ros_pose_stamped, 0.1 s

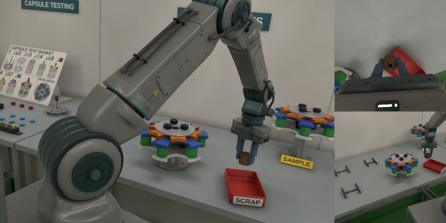R 612 -144 79, 1 1 -100, -27 -96 -1, 35. Base. Camera -242 -330 476, 83 47 -30, 52 -85 8
pose: {position: {x: 0.6123, y: -0.1440, z: 0.0794}, orientation: {x: -0.990, y: 0.138, z: -0.004, w: 0.006}}
gripper: {position: 0.0347}
base: {forward: 0.0000, left: 0.0000, turn_left: 0.000}

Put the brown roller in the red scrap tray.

pose: {position: {x: 0.5653, y: -0.1656, z: 0.0765}, orientation: {x: -0.987, y: 0.162, z: -0.001, w: 0.003}}
gripper: {position: 0.0247}
